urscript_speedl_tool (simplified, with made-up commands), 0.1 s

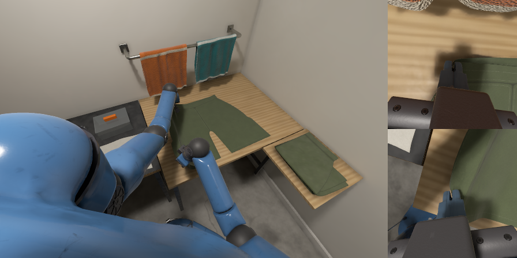R -59 664 335, -34 90 26, 62 1 78, 3. L -146 707 758, -9 89 45, 96 -4 28, 4. Base. Head 25 52. Camera 1405, 0 79 62, 100 0 0

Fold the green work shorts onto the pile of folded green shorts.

right: speedl(in_tool([0.012, 0.058, -0.106, -0.06, 0.10, 0.18]), a=5)
right: rq_move(255)
left: speedl(in_tool([0.023, 0.016, -0.041, 0.02, 0.04, 0.03]), a=5)
left: rq_move(255)
set_base([0.000, 0.000, 0.00])
set_head([0.00, 0.00])
